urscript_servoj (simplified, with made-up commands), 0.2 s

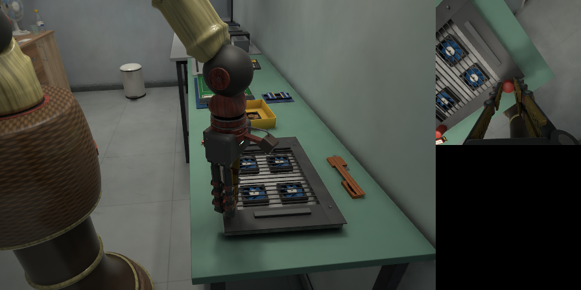R joints 52 28 35 81 0 36 -172, 403 -480 70, 0 0 -100, -87 -50 0, 27. Torso joints 311. Camera 164 -875 493, 41 75 -52, 87 -49 -3
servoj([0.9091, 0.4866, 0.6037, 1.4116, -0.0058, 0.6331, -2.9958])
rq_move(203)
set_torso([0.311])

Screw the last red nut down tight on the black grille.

servoj([0.9065, 0.4976, 0.6038, 1.4039, -0.0060, 0.6297, -2.9931])
rq_move(211)
